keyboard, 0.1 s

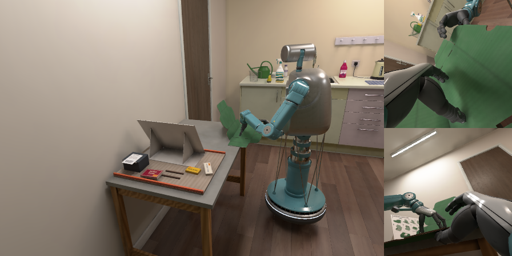R 540 739 1832, -81 3 -59, -39 -78 50, 57, tips 14 10 124, 21 81 125, 4 82 125. L 366 755 1772, -29 95 14, -37 3 -93, 91, tips 15 7 124, 21 -99 126, 4 -99 125. Base. Camera 771, -2 37 93, 100 6 0

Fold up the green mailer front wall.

R> a6 r9 w1 q2 l3 x11 L> x15 index 0 0 -1
